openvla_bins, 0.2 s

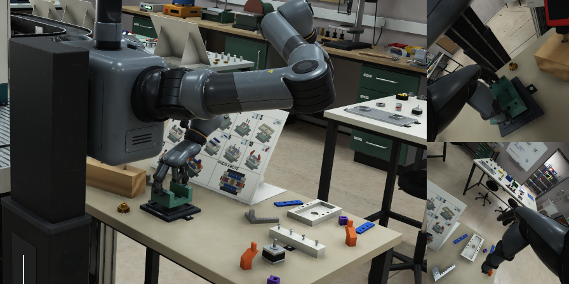R 248 -151 1741, -8 95 29, 69 -16 71, 96, tips 17 -13 122, 29 106 123, 6 107 125, -18 107 121. L -116 123 1818, -8 95 29, 69 -15 71, 81, tips 17 3 124, 28 -95 125, 6 -95 125, -14 -43 56. Base. Camera 734, 8 -95 -29

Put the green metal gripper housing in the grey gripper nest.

128 128 128 128 128 128 255 128 128 128 128 128 128 128 128 128 128 128 128 127 131 129 128 128 128 176 128 128 128 128 128 128 128 128 128 128 128 128 128 128 128
